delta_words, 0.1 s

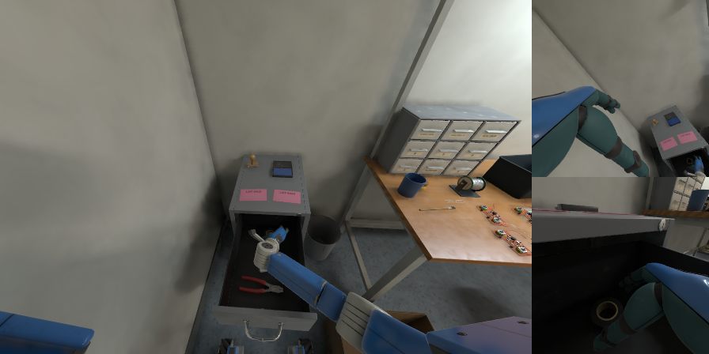R 28 747 469, -27 79 56, 86 -6 50, 93, tips 15 -7 125, 21 100 126, 4 101 125. L -81 -218 238, 14 97 20, 17 17 -97, 96, tips 15 12 123, 21 -106 124, 4 -106 125. Base. Head 0 40. Camera 792, 0 64 76, 100 0 0

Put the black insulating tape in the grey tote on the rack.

R left 6 down 20 away 14 tipaway 0 close 8t500504500i500497500m500495500 L away 1 B500500500
